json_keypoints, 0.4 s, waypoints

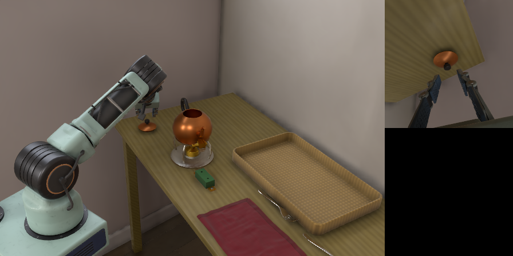R 722 361 84, 45 46 -77, -71 70 0, 46. Base. Camera -384 -739 935, 68 53 -51, 62 -79 1
{"arm": {"points": [667.9, 305.5, 176.2, 745.2, 337.4, 84.1, 698.1, 383.8, 84.3]}, "base": [0.0, 0.0, 0.000]}

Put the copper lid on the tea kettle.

{"arm": {"points": [675.9, 313.4, 145.8, 753.1, 345.4, 53.5, 705.9, 391.6, 53.7]}, "base": [-0.1, 0.0, 0.000]}
